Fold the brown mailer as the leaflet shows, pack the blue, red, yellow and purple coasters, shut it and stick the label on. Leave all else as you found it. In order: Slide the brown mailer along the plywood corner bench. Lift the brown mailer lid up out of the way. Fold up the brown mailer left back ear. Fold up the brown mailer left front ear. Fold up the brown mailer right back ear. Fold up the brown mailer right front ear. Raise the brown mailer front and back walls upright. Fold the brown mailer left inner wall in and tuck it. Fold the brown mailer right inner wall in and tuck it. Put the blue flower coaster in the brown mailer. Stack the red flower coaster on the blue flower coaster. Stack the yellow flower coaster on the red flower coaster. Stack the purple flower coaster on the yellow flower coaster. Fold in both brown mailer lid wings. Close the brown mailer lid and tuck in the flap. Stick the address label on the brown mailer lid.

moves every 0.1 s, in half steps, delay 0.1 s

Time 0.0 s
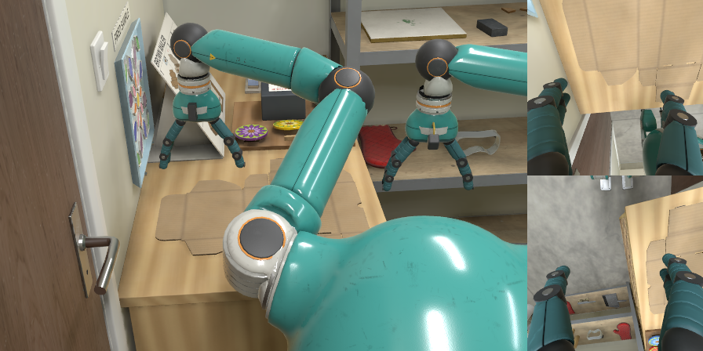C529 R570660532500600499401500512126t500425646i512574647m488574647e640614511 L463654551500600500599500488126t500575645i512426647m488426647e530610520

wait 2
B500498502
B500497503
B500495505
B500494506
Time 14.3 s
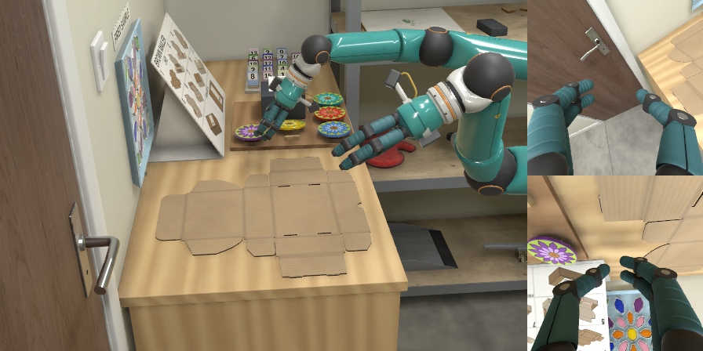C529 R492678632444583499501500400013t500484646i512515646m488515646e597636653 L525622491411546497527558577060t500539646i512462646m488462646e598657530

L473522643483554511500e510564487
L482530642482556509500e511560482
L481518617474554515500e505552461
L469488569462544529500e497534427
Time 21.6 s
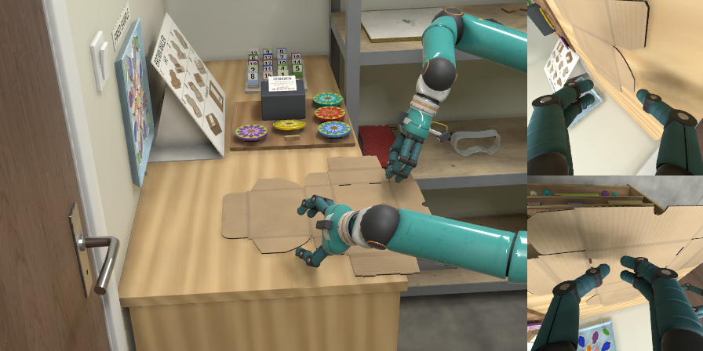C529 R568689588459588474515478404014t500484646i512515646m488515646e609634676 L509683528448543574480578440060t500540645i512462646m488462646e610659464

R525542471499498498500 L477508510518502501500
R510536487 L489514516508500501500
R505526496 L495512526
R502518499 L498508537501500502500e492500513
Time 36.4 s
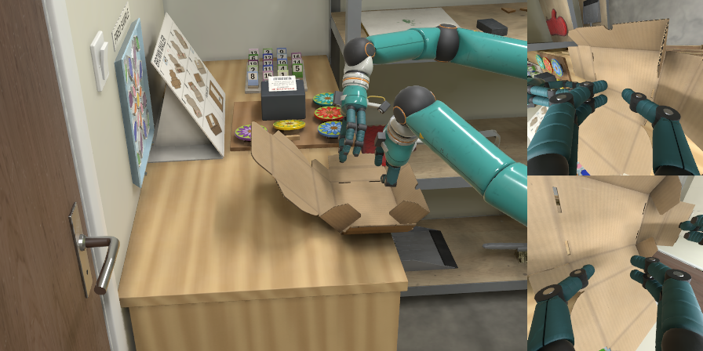C529 R538675599483570431520434428049t500465646i512531646m488531647e611644680 L550670559489586550496550414018t500517645i512482646m488482646e602641477

R478492560473492511500t500496500i500506500m500506500 L482590519480498503500t500489496i500509497m500509497e482518539
R474500558473492511500 L487576512487498502500t500499500i500501500m500501500e491518522
R469512551473490511500t500498500 L494560505t500495498i500504499m500504499
R461522545473490511500 L498548501t500506503i500498502m500498502
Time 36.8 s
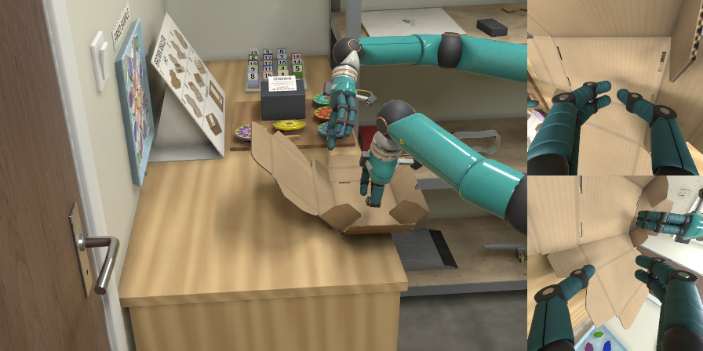C529 R533673612482553417530423444058t500462645i512537646m488537647e614652682 L547688563487592538496538407008t500512643i512487645m488487645e599645483

R456530538473490511500 L502542499t500500501i500501500m500501500
R457532536474490509500 L500536500t500505502i500498501m500498501
R474522522484494505500 L502530499
R489510508 L501524502499500498500t500510505
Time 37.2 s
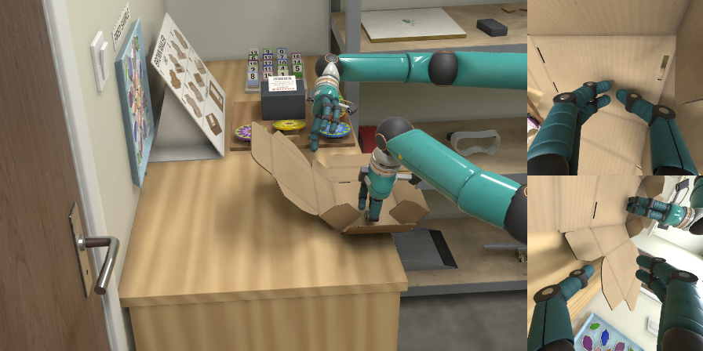C529 R525679620486535407539416463059t500461645i512537646m488537647e607660672 L546694562486591538496538408004t500507641i512486646m488486646e600648482

Lt500514507
R497502500 Lt500516508
R497506500 Lt500518508
R501532502510504500500 Lt500520508
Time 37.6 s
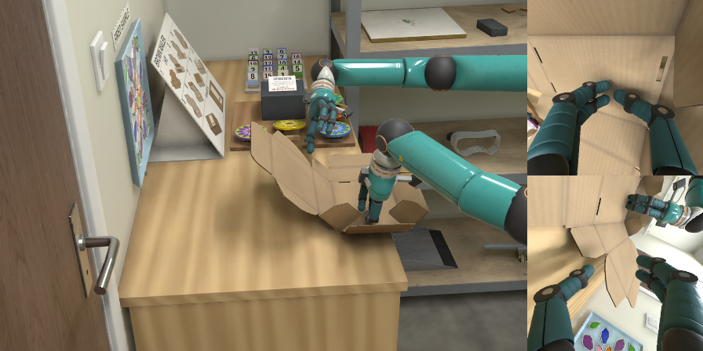C529 R524679620486534407540416463059t500461645i512537646m488537647e607660672 L546694563485591538496538407004t500507641i512485646m488485646e600648482

R507558500518508501500e521506531 Lt500522508
R507546480516506501500 Lt500524508
R504516456 Lt500525508
R517486459497500500500 L502526499t500526508
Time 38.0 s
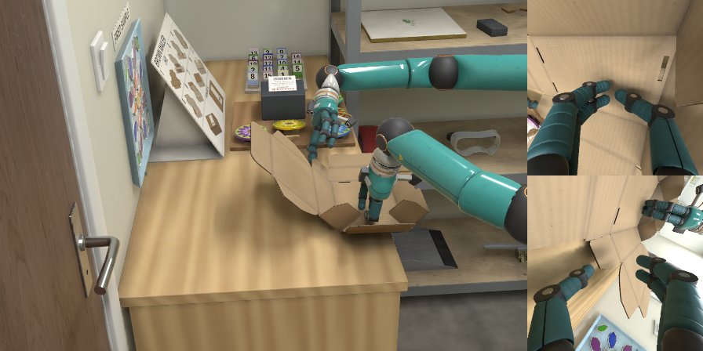C529 R526687617482543411539420454059t500461645i512537646m488537647e610662676 L546694563485591538496538408007t500509642i512485646m488485646e599648482

R534468479493498500500 Lt500527508
R543462484494496499500 Lt500528508
R541468471496496498500 Lt500529507
R534478456500500500500e517486522 Lt500529507
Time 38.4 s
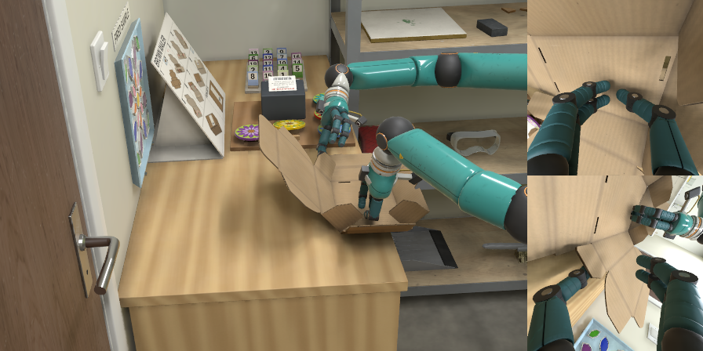C529 R534681611484540410539418457061t500459646i512537646m488537647e615661683 L546693563485591538496538408009t500511643i512485646m488485646e599648482

R527490447503502500500t500502500e508484514 Lt500529507
R516504442507502500500 Lt500529507
R507516440509504498500t500503500 Lt500530506
R495524444507504500500
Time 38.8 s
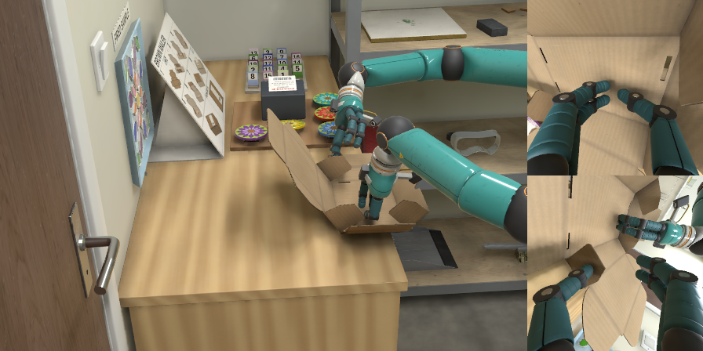C529 R539679600482543411539420454060t500460646i512537646m488537647e615658683 L546693564485591538496538408010t500512644i512485646m488485646e599648483

R486530452507504500500
R479530463507502500500
R476526475504502499500
R493502518497500500500t500499500
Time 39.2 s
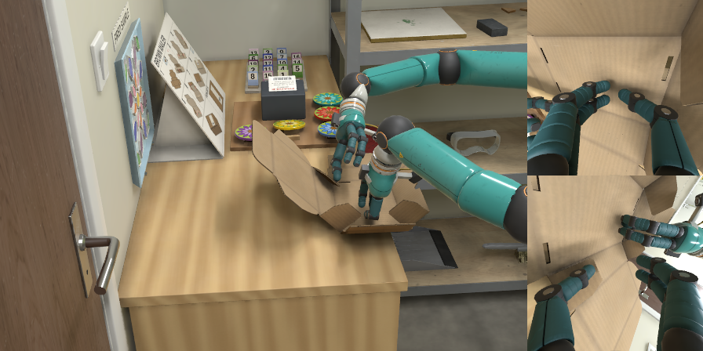C529 R536685590480547414537423449058t500462646i512537646m488537647e611660678 L546693564485591539496538408011t500513644i512485646m488485646e599648483

R513472563493498500500e532492539
R519464591490496497500e538484547
R519470594488494491500t500499500e533490537 Lt500529507
R528480587488494481500e533494533
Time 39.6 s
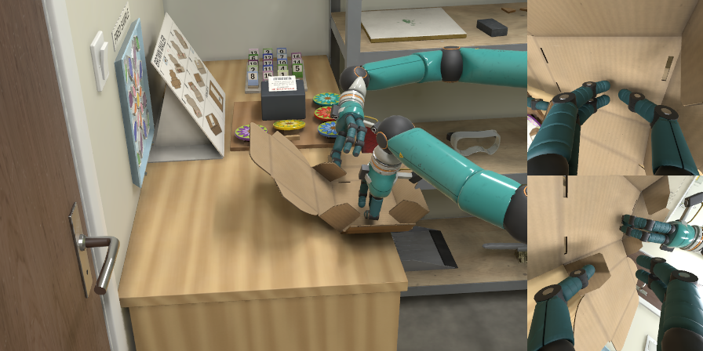C529 R539680604482543411537419454059t500462646i512537646m488538647e618658686 L546693564485591539496538408011t500513643i512485646m488485646e599648483

R544484577488494471500e537500532
R564496562495496466500e545506536
R580508545501498464500e550500540
R589518528506500468500
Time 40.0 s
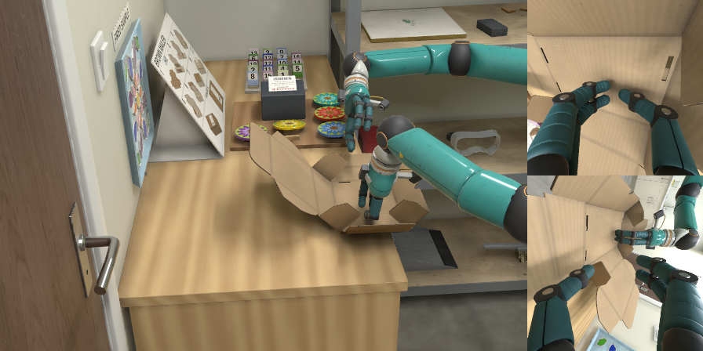C529 R552677620493540408520411460059t500461645i512537646m488538647e628658694 L546693564485591539496538408011t500513644i512485646m488485646e599648483

R589526515511500472500
R572540503511500479500
R550550492509500486500
R525536471504498492500
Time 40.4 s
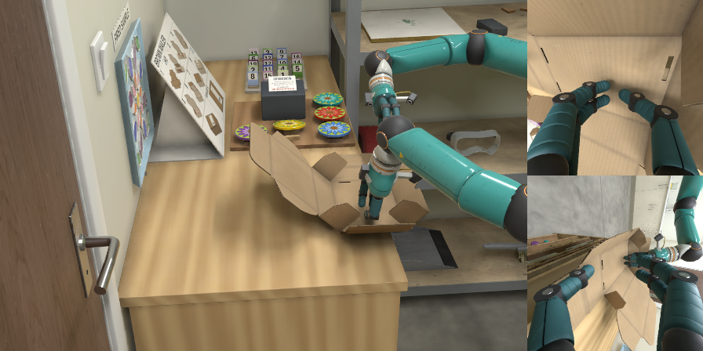C529 R569684622500546411503411454059t500461645i512537646m488538647e639654701 L546693564485591539496538408011t500514644i512485646m488485646e599648483

R505512451
R483484458497500500500e473508485
R462464476493500500500e468504481
R456462478492500499500
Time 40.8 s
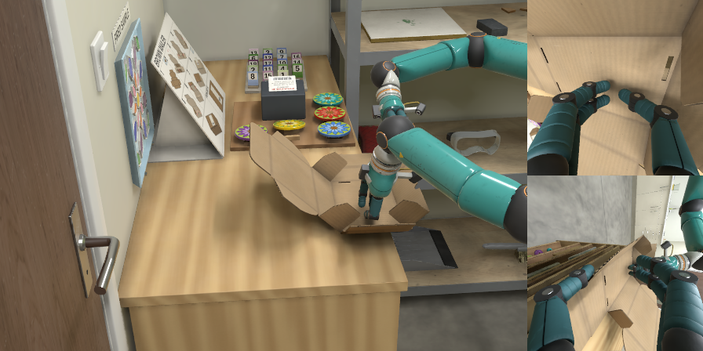C529 R569684614502546411501411454060t500461646i512537646m488538647e634656698 L546693564485591539496538408011t500514644i512485646m488485646e599648483

R457468467
R463478455500500500500
R470488445506500501500
R482504441508500501500
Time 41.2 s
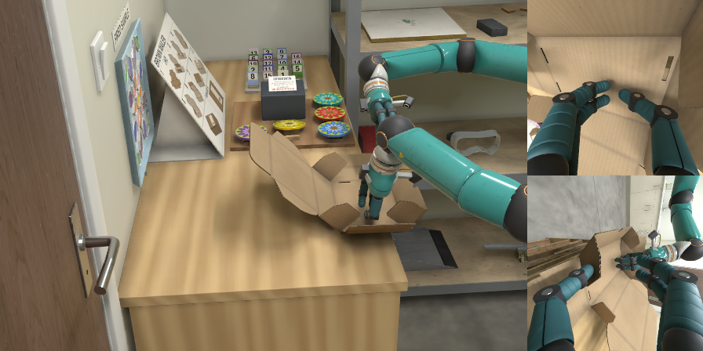C529 R561678606502544410501410456060t500460646i512537646m488538647e625658692 L546693564485591538496538408011t500514644i512485646m488485646e599648483

R491514439508502501500
R502524446510502500500e479498483
R509530453508500501500t500501500e486498488
R518532464507500500500
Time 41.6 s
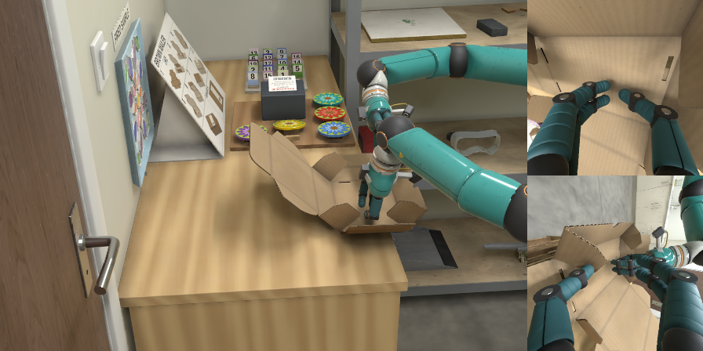C529 R561681594502550414501414450059t500461645i512537646m488538647e620658687 L546693564485591539496538408011t500513644i512485646m488485646e599648483

R519528478
R499500518497500500500
R478472564492500499500
R479462591487500500500
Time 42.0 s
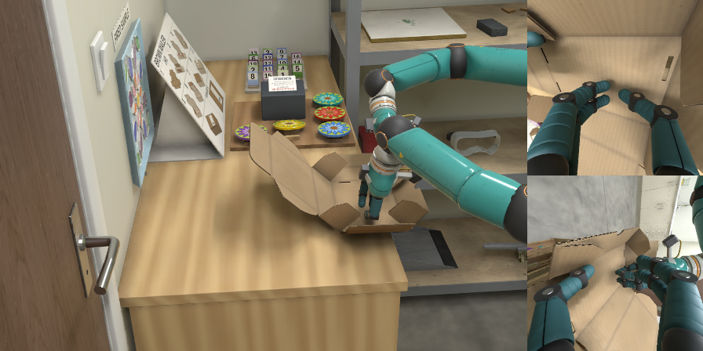C529 R562683595502551414501414449059t500462645i512537646m488538647e622658689 L546693564485591539496538408011t500513644i512485646m488485646e599648483

R491468597486500498500t500499500e541486534
R502478592488504494500e544484534
R505486579492508489500t500497500i500503500m500503500e539492528
R497498555499516476500t500496500i500504500m500504500
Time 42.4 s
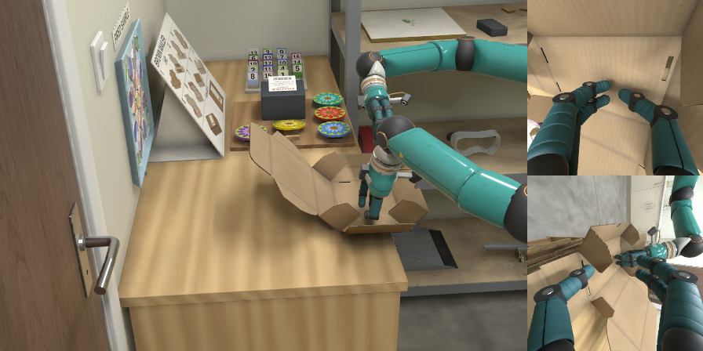C529 R562676615501542409497409458059t500461645i512538646m488538647e631656696 L546693564485591539496538408011t500513644i512485646m488485646e599648483

R484508532507524462500t500497500
R474514515514530452500t500495500i500505500m500505500
R466518505517536447500t500497500i500503500m500503500
R461518502519536445500t500493500i500507500m500507500
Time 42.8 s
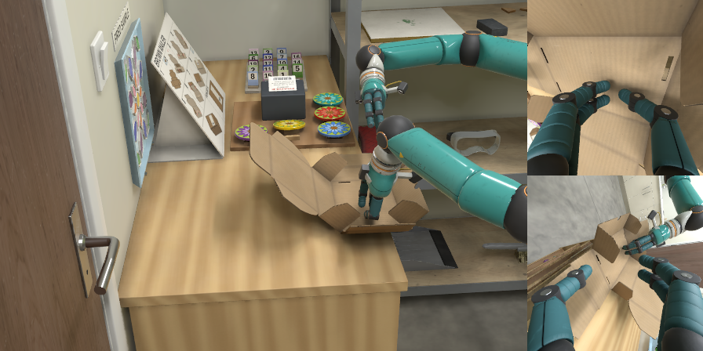C529 R559677622497546412468416457067t500457645i512541646m488541647e631653697 L546693564485591539496538408011t500513644i512485646m488485646e599648483

R461520502519536445500t500497500i500503500m500503500
R462520503522536446500t500493500i500508500m500508500
R462518503522536446500t500497500i500503500m500503500e463480471
R461518505519538445500t500492500i500508500m500508500e459482466
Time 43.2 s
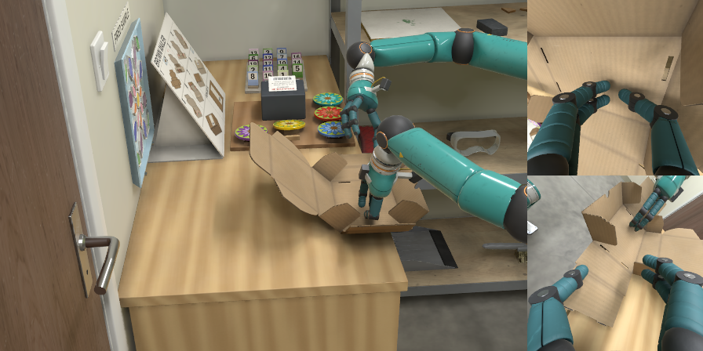C529 R551682623497562422423448463080t500451646i512548646m488548647e622649690 L546693564485591538496538408011t500513644i512485646m488485646e599648483

R460520503519538445500t500498500i500502500m500502500e453488458 Lt500528506
R461520502520536444500t500492500i500508500m500508500e448490449
R464518502520534447500e450492445
R474512502513522468500e469492463
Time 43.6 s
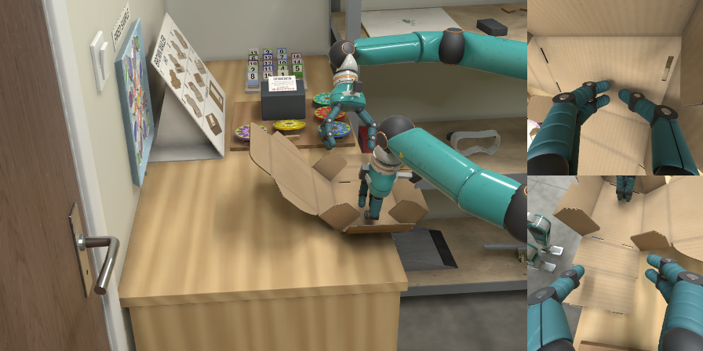C529 R543686625505572431402490483093t500444646i512554647m488554647e611647680 L546693564485591538496538408011t500513644i512485646m488485646e599648483

hold
R497502500502502499500
hold
hold
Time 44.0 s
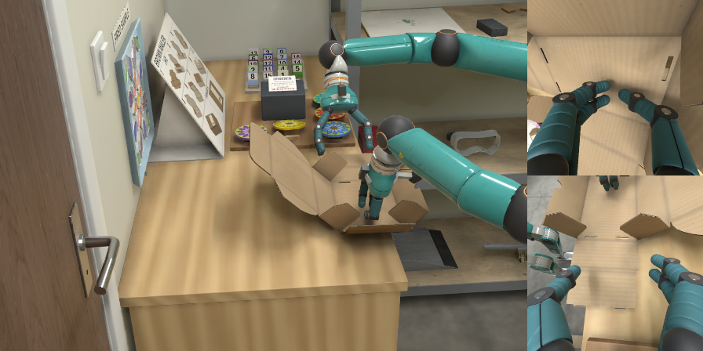C529 R541687625507574434401500490099t500441646i512558646m488558647e610646678 L546693564485591538496538408011t500513644i512485646m488485646e599648483

hold
hold
R497504500
R496506501
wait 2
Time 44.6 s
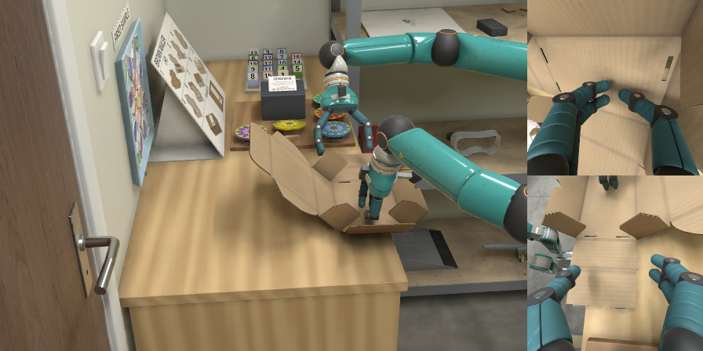C529 R541687625507574434401500490099t500441646i512558646m488558647e610646678 L546693564485591539496538408011t500513644i512485646m488485646e599648483

hold
Rt500498500i500502500m500502500
Rt500487497i500513498m500513497
Rt500472491i500528492m500526492
Rt500465484i500534487m500538484 Lt500529507
Rt500470483i500532484m500530486
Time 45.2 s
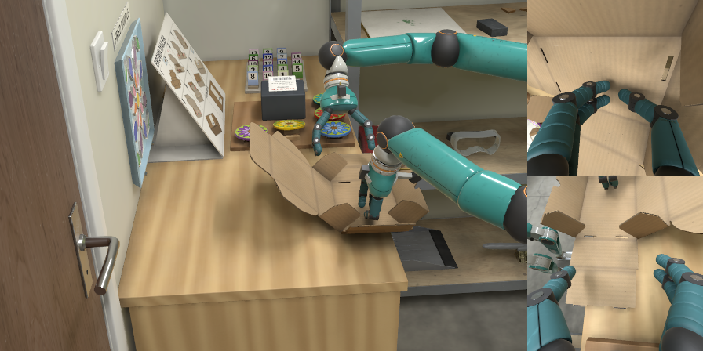C529 R541687625507574434401500490123t500429643i512569645m488569645e610646678 L546693564485591539496538408011t500513644i512485646m488485646e599648483

Rt500482487i500521487m500519489
Rt500491493i500511493m500510494
Rm500505496
hold
